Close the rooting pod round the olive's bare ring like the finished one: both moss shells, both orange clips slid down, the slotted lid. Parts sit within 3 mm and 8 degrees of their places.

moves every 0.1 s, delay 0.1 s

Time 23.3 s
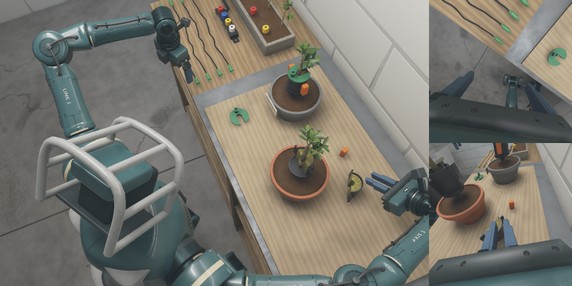C562 R589745344448554567579500561014e555707268 L449731438500600499569499428110e379667411

R495505505500500501500
R493509508
R491512510
R491513510500501500500
R493511509
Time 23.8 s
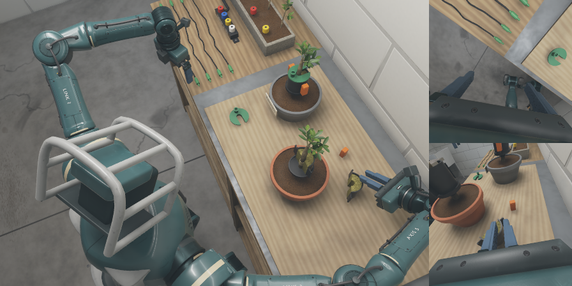C562 R585750348448553567579500561014e555708267 L449731438500600499569499428110e379667411

R495508507
R496506505
R497504503
R499502501
R500501500
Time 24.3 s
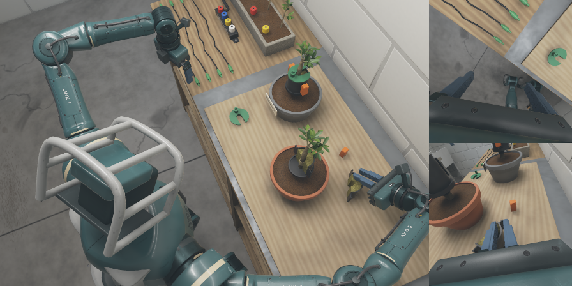C562 R584753351449553567580500561014e555710267 L449731438500600499569499428110e379667411

R500501500500500500486
hold
hold
hold
hold
hold
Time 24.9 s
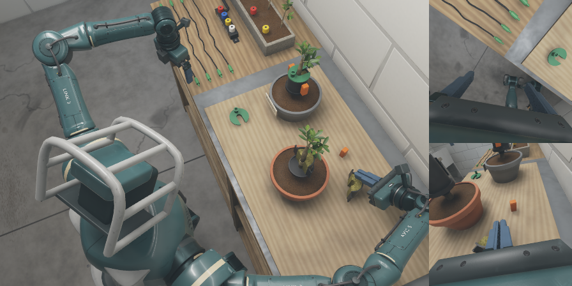C562 R584753351449553567580500561002e555710268 L449731438500600499569499428110e379667411

R500495499
R500488498500501500500
R499478496500505500500
R496471492499510500500e497478468
R491467488498517499500e493475451
R486465486497522499500
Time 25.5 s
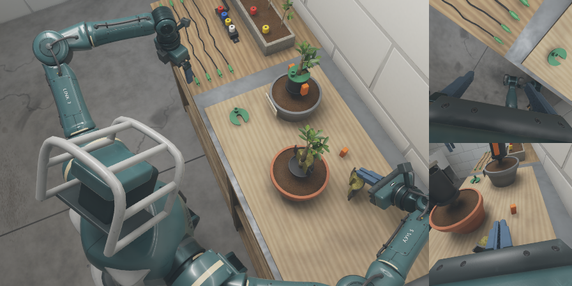C562 R583745349454554571584501555002e554704260 L449731438500600499569499428110e379667411

R482466485497526498500
R480469485497528498500
R479472485497527498500e481502455
R480475486498525498500e484509465
R483479486498524498500e487509474
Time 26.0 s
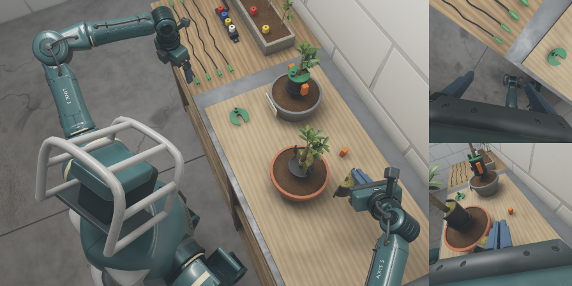C562 R574728342492558581599499511002e544698231 L449731438500600499569499428110e379667411

R484482486498524498500
R483483485498525498500
R481482484499527497500
R479481482499529496500
R477479481499530496500
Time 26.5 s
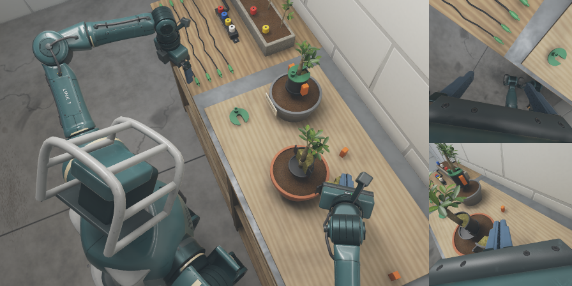C562 R563717334530560574594494467002e538701221 L449730438500600499569499428110e379668411

R474478480500532496500
R472479481500533496500
R472484486501533496500
R473489492502533496500
R476497501503534496500e483430570
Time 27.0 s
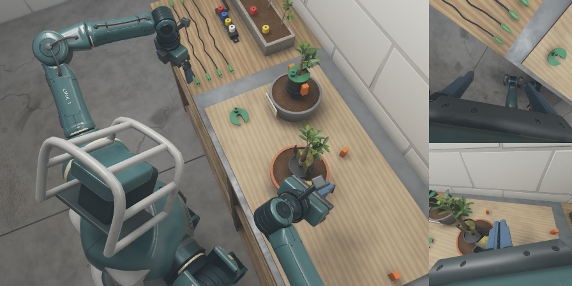C562 R548706325573555541555488418002e538675238 L449730438500600500569499428110e379667411

R478504510504535497500
R481513518505534498500e472453589
R484519524506533499500e463464585
R489520525506528500500e462477571
R491519524506522500500e473493556
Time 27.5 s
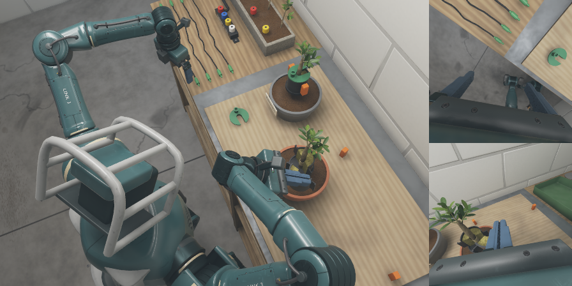C562 R538710332587550498502493400002e527653274 L449731438500600500569500428110e379667411

R494516519504516501500e481500541
R497512515503512501500e487503529
R498508511503508501500
R498507508502506501500
hold
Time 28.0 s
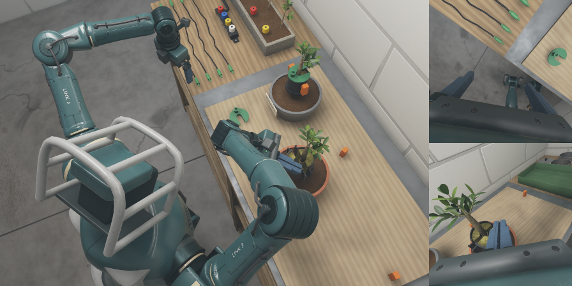C562 R536717341582551476472500404002e518652295 L449731438500600500569499428110e379667411

R500502502500501500500
hold
R500500501
hold
R500500500500501500500
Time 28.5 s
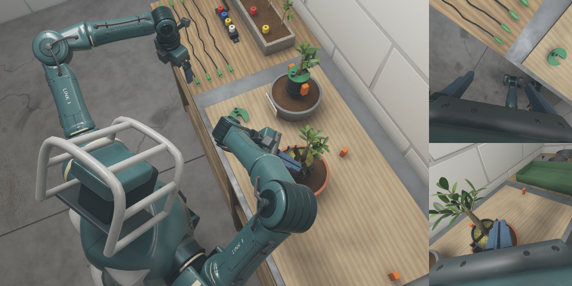C562 R536718343581552474470500405002e518653297 L449731438500600499569499428110e379667411

R500500500
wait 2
R500500500
R502501501
R503503502499500499500
R504503502
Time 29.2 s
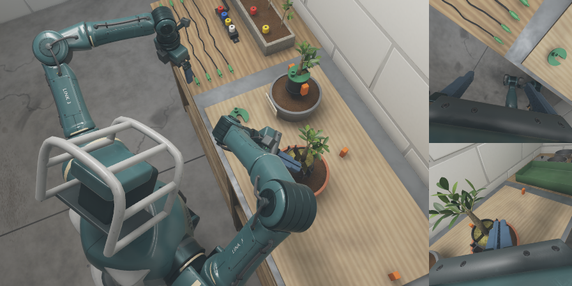C562 R536719343581552473469500405002e518654298 L449731438500600499569499428110e379667411

R503503502499500500500
R503503502499500500500
R504502503
R504501503
R504500502
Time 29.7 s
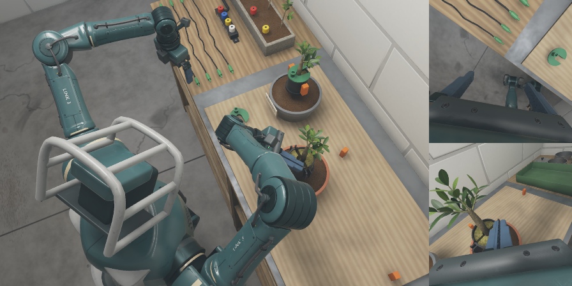C562 R538720344582551472469498405002e518655299 L449731438500600499569499428110e379667411

R505500502
R505500502
R505500502
R504501501
R502503501
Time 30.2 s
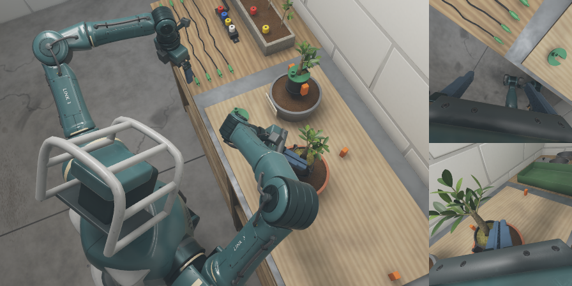C562 R541720345582551472469498405002e519655299 L449731438500600499569499428110e379667411

R501504500
R500505500
R500505500
R500505500
R500504500
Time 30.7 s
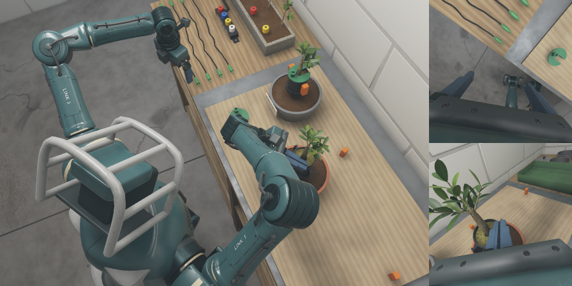C562 R541722345582551472469498405002e520656300 L449731438500600499569499428110e379667411

hold
hold
R500502500
R500500500500500501511
R500499500
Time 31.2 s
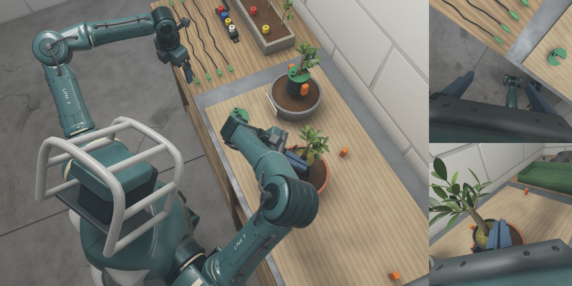C562 R541723345582550472469498405006e519656300 L449731438500600499569499428110e379667411

hold
hold
R499499500
R496496500
R493493501
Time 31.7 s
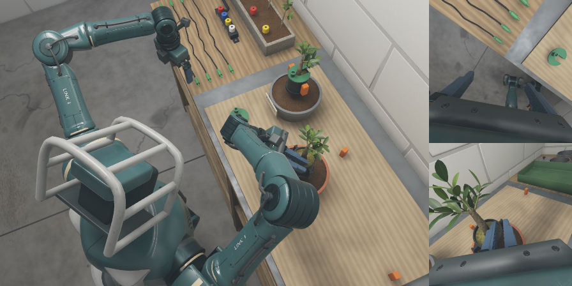C562 R541722345582551472469498405013e519656300 L449731438500600499569499428110e379667411

R490490499499499502500
R488488495498497504523
R488489485497493508500
R490492476496489512500
R495496466494486515500
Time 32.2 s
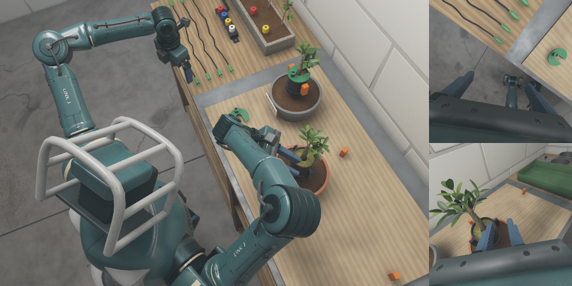C562 R535717341579557477476493403033e519653295 L449731438500600499569499428110e379667411

R498499460493482517500
R502501459493478519500
R506502461493476519500
R510503465492474518500e525534427
R513504471492471517500e519541435
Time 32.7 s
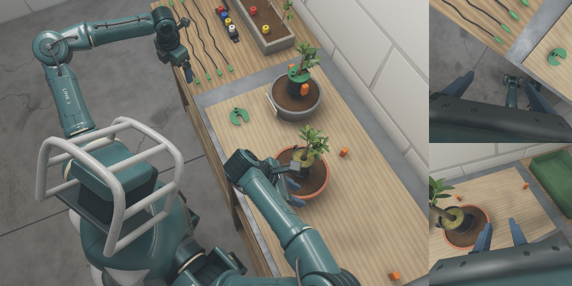C562 R535716321562579497519481404036e532658261 L449731438500600499569499428110e379667411

R517504482491468515500
R522505492492466514500
R525506501493465513500
R525507508494464512500
R523507514497463510500
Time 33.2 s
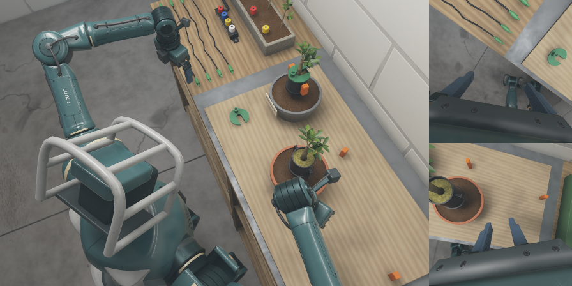C562 R546719315531594517579484441036e541683234 L449730438500600499569499428110e379667411

R522508519500463509500e505514499
R521510522503464509500e505510503
R520512526505466508500e507508509
R521516530507469507500e510508516
R522520533509471506500e511507520
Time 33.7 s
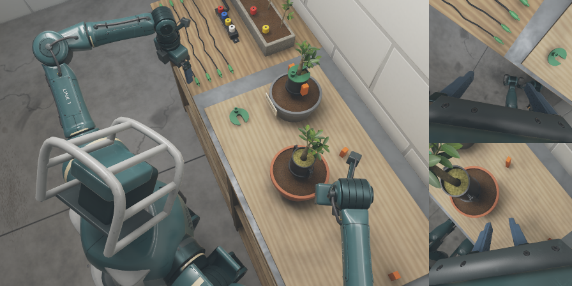C562 R557725326503595532600499494036e543688235 L449730438500600500569499428110e379668411

R522523535510474506500
R523524537511477505500
R524525539511479505500
R524527540511480504500
R524528540511482504500
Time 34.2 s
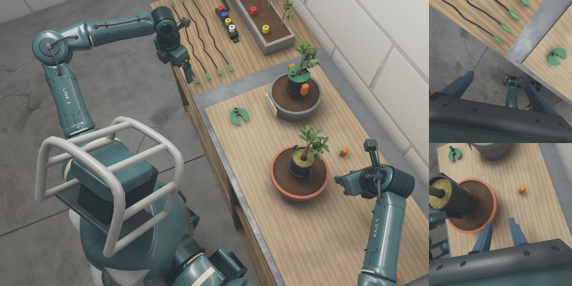C562 R570737344477587544593506537036e550693250 L449730438500600500569499428110e379667411

R524526538511484503500
R522525536510486503500
R518522531509488503500
R513516524507492502500
R510511518505494501500
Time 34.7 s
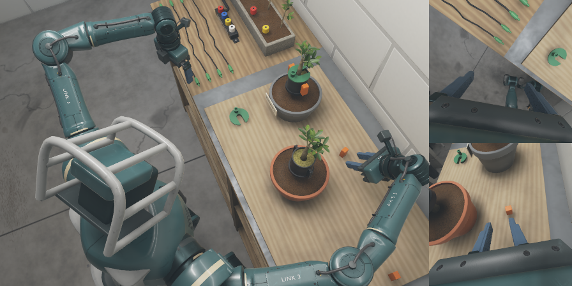C562 R583751362460577550580502560036e554705277 L449731438500600500569499428110e379667411

R507507512504496500500
R505506509503497500500
R504504505
R502502503
R501501501500500500500
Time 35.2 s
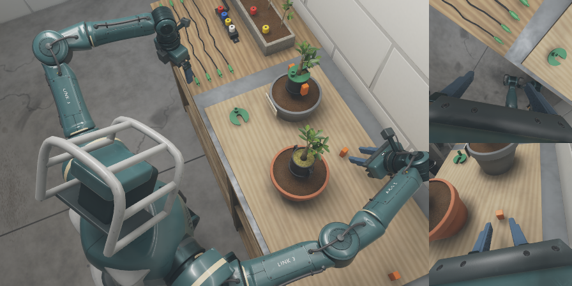C562 R586754367457574552576499565036e551711292 L449731438500600499569499428110e379667411

hold
hold
R497502502500501500500
R495506505500502501500
R493509508500502501500
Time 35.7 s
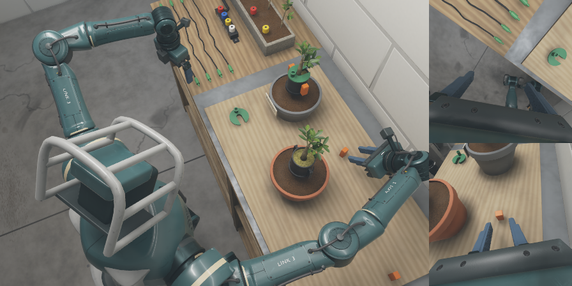C562 R585755368457574552577499564036e551711292 L449731438500600499569499428110e379667411

R492511510500502501500
R492512509
R493511508500501500500
R494509507
R496507505
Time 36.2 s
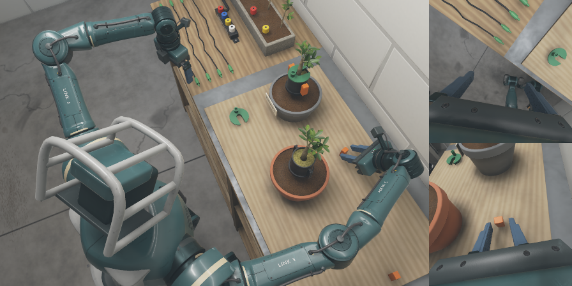C562 R581761372457573553578500562036e551714291 L449731438500600499569499428110e379667411

R498504503
R499502501
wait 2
R500500500
R500500500500500500464
hold
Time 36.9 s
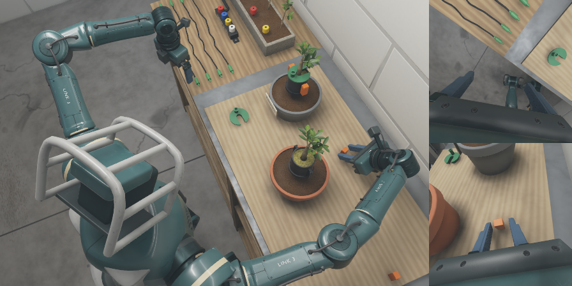C562 R581762373457573553578500562036e551715292 L449731438500600499569499428110e379667411

hold
hold
hold
hold
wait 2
R500494500
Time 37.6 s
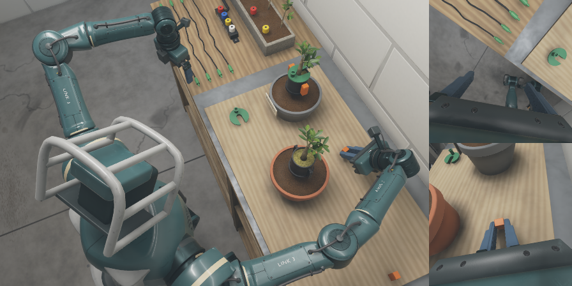C562 R581762373457573553578500562017e551715292 L449731438500600499569499428110e379667411

R501486499
R502475497
R502468495
R500468497500501500500e502482495
R498474501e500484499
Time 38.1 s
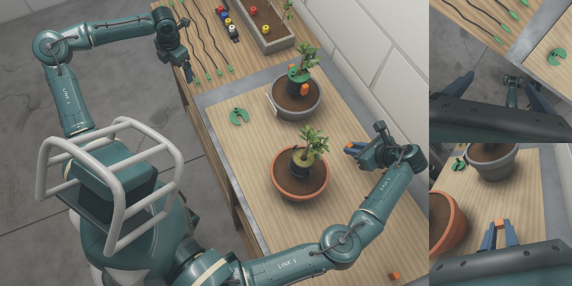C562 R581751372458573553578500562017e551710290 L449731438500600499569499428110e379667411

R497480503
R498485503
R500490502500499500500
R501495501
R500498501
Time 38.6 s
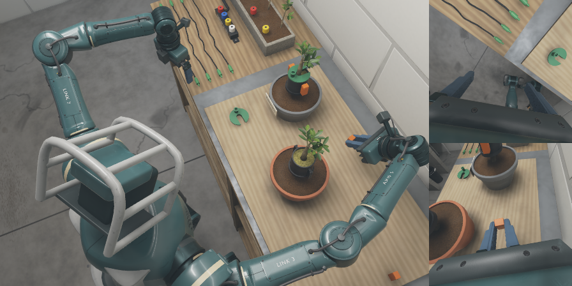C562 R581742373458573553578500562017e551704291 L449730438500600499569499428110e379667411

hold
hold
hold
B500501498
B501506492
B503512483
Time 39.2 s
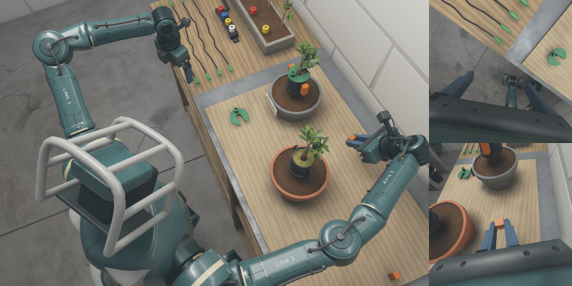C562 R581742373458573554579500562017e550704291 L449730438500600500569499428110e379667411

B505519473
B506525465
B507529459
B507532454
B508534451
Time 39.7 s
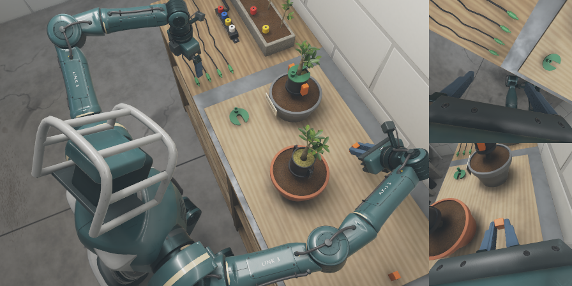C562 R582742365465573558585500552017e544704288 L460730446500600499560499420110e386667425

B509535450
B509535450
B508532453
B507529458
B506525464
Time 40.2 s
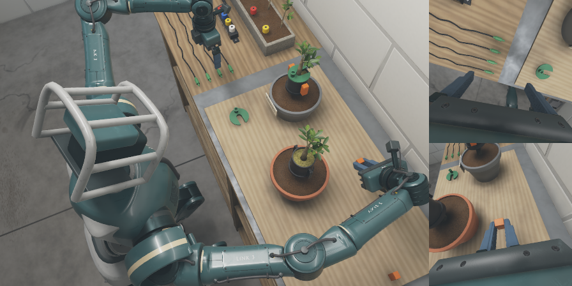C562 R583742352477573564594500534017e529704284 L478731455500600499543499410110e403667451

B505520471
B503514479
B502508488
hold
hold
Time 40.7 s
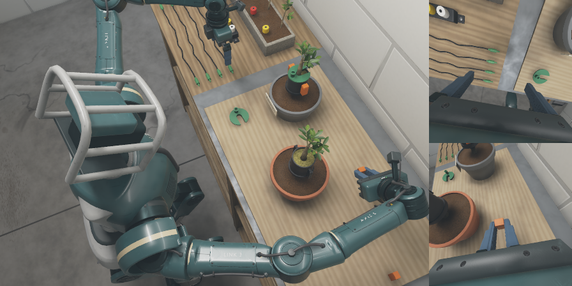C562 R583742347481573565596500528017e524704283 L485731457500600499537499407110e410667458

hold
hold
hold
R496496497
R491492494500499500500
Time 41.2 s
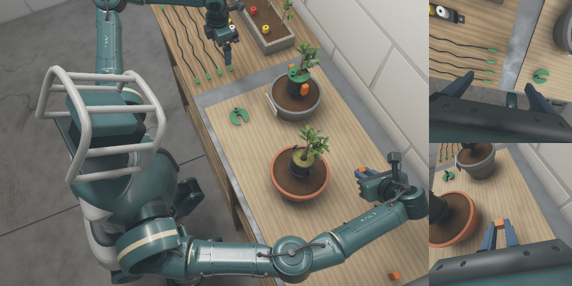C562 R583742348481573565596500528017e524704283 L485731457500600499537499407110e410667458

R483484488
R474478483499498501500
R464471478499497501500
R457468476500496501500
R456469478500496500500
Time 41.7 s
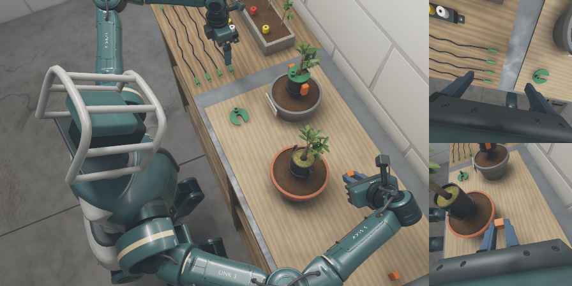C562 R569731340478574564595501531017e520699266 L485731457500600499537499407110e410667458

R460474483500497500500
R467481490501497500500e486493475
R475486496
R483491499500498501500
R487494500
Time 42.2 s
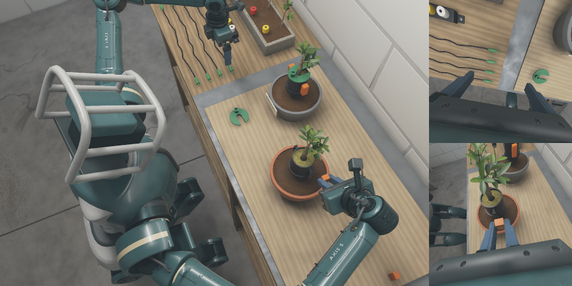C562 R551720334476573564594500535017e511695249 L485730457500600499537499407110e410667458

R492496500500499500500
R496498500
hold
hold
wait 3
R500500502
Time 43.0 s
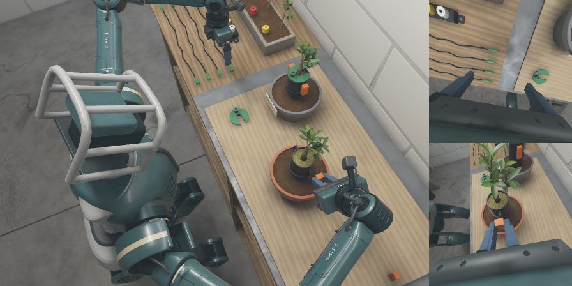C562 R548719335475573564593500537017e510694248 L485731457500600499537499407110e410667458

R499500503
R498500505
R498501505
R498501505
R498500505
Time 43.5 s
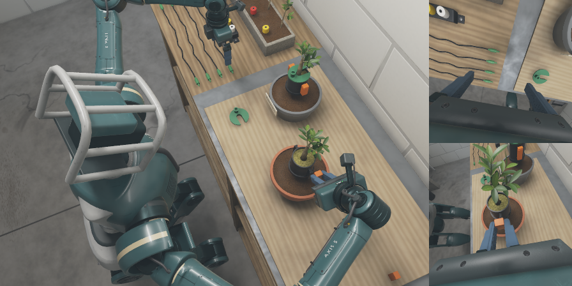C562 R547719337475573564593500537017e511694249 L485731457500600499537499407110e410667458

R498500505
R498500505
R498501505
R498501505
R498501505500500501500
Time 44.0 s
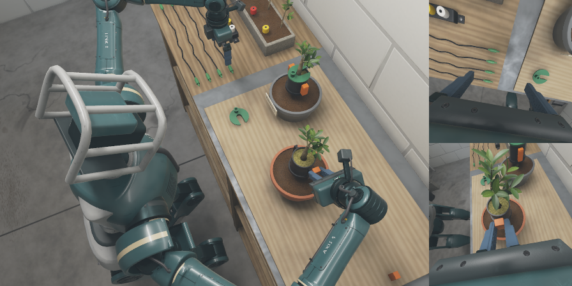C562 R546719339475573564593500537017e511694250 L485731457500600499537499407110e410667458

R498500505
R498500505
R498500505
R499501504
R499503502
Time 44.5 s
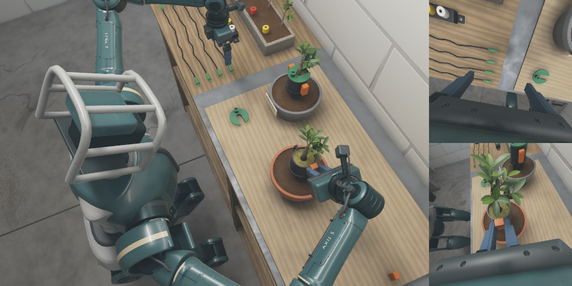C562 R545719342474573564593501537017e512694251 L485731457500600499537499407110e410667458

R500504501
R500505500
R500505500
R500506500
R500507500
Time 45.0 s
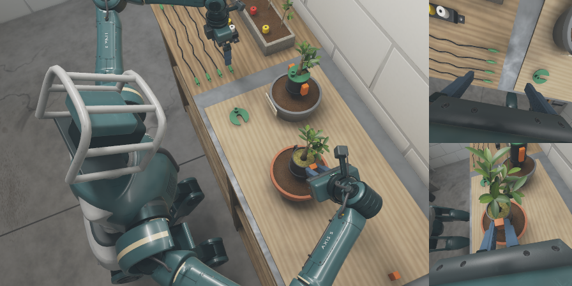C562 R545721342475572564593500536017e512695251 L485730457500600499537499407110e410667458

R500508500
R500510501
R500511501
R500510501
R500511501499499499500
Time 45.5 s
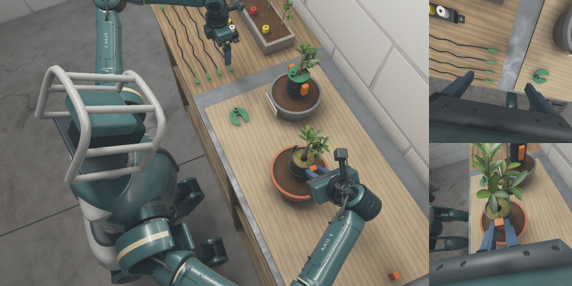C562 R546723342475572565593500536017e512696250 L485730457500600499537499407110e410667458

R499513502
R499514502
R501499501500500500500
R500496501499500500500
hold
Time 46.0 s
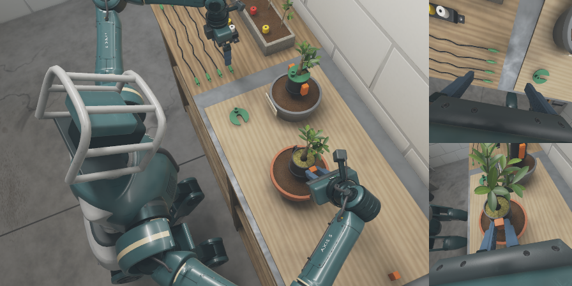C562 R546723342475573564593499537017e512696250 L485731457500600499537499407110e410668458

hold
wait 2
R500500500
R500503500
R500505500500500501500
R499505500
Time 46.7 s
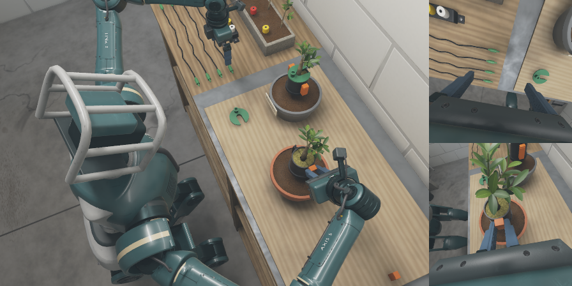C562 R545724342475573564593499537017e512696250 L485730457500600499537499407110e410667458

R499506500
R499508500
R500510500
R500512500
R499512501
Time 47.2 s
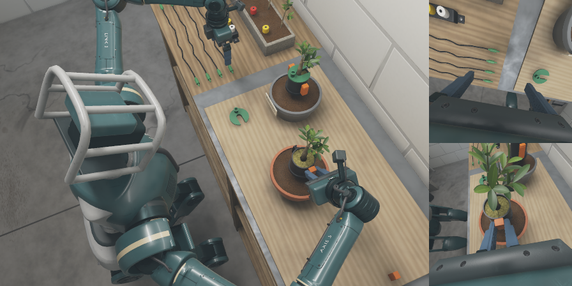C562 R545725342475572565593499537017e512697250 L485730457500600499537499407110e410667458

R499513501
R500514501
R499514501
R499515501
R499513501
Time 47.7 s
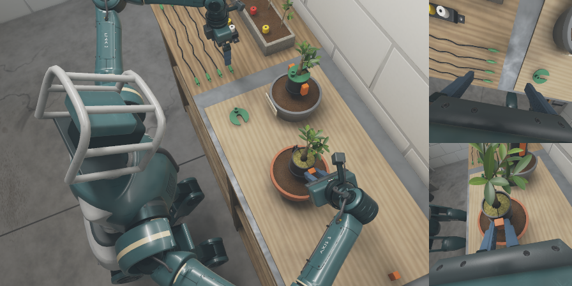C562 R545728342475572565593499537017e512698249 L485731457500600499537499407110e410667458

R499514501
R499514501
R499515501
R499516501
R499518500
